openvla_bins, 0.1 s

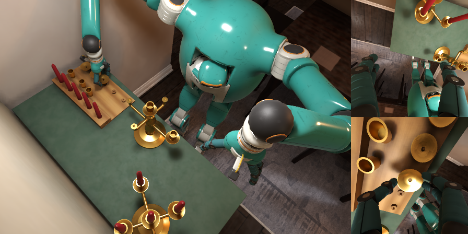R -357 -190 1149, -9 44 89, 25 -86 45, 50, tips 0 -34 145, 12 33 146, -12 33 147. L 139 116 605, -10 47 88, -85 -50 17, 126, tips 0 75 145, 12 -74 147, -12 -74 147. Base. Camera 1014, 10 -47 -88

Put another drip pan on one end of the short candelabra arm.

132 127 120 128 124 119 70 128 128 128 128 128 128 128 128 128 128 128 128 128 128 128 255 128 128 128 128 128 128 128 128 128 128 128 128
